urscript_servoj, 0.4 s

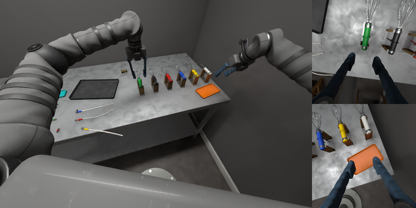R joints 84 49 -75 86 -130 87 -4, 702 -302 187, 47 13 -87, 26 -96 0, 48. L joints 94 33 -85 79 133 -120 112, 613 200 182, 0 0 -100, 42 -91 0, 48. Camera 95 12 571, 62 10 -78, 16 -99 0
servoj([1.4662, 0.8623, -1.3041, 1.5045, -2.2771, 1.5177, -0.0728]) # right
rq_move(157) # right
servoj([1.6333, 0.5817, -1.4860, 1.3825, 2.3169, -2.0971, 1.9521]) # left
rq_move(157) # left

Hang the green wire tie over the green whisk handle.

halt
